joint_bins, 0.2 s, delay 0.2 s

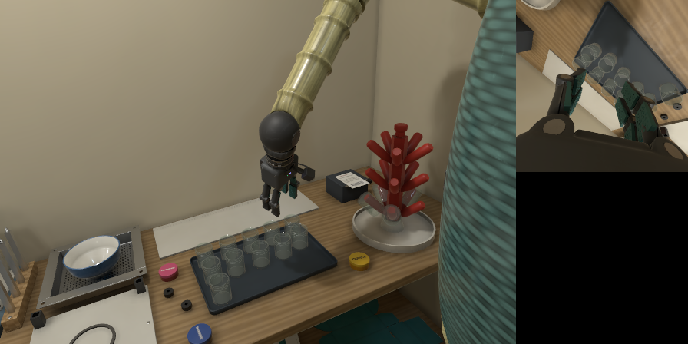R joints 117 21 40 124 73 60 -83, 632 -103 233, 31 -24 -92, -5 96 -27, 62. Torso joints 819. Camera 72 430 673, 70 -58 -42, -67 -74 -9

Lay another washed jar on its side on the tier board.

120 125 131 130 91 131 147 141 128
